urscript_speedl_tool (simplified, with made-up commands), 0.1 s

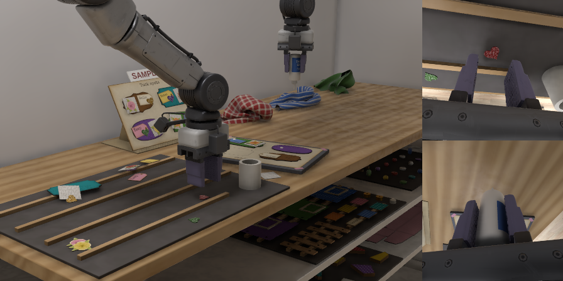R 233 257 1722, 0 100 0, 98 0 -22, 31. L -14 390 1165, 0 100 0, 68 0 74, 36. Base. Camera 441, 0 26 97, 100 0 0

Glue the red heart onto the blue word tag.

right: speedl(in_tool([0.000, 0.000, 0.000, 0.00, 0.00, 0.00]), a=5)
right: rq_move(179)
left: speedl(in_tool([0.000, 0.000, 0.000, 0.00, 0.00, 0.00]), a=5)
left: rq_move(156)
set_base([0.000, 0.000, 0.00])
